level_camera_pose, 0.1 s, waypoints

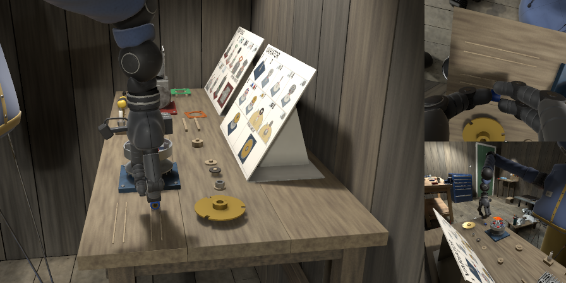R -120 399 805, 2 100 0, -29 0 96, 5, tips 0 -16 159, 15 6 159, -15 15 161. Base. Camera 456, 0 34 94, 100 0 0
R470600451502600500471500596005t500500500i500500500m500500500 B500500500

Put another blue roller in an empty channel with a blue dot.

R469582456501600498461502592000t500503499m500496498
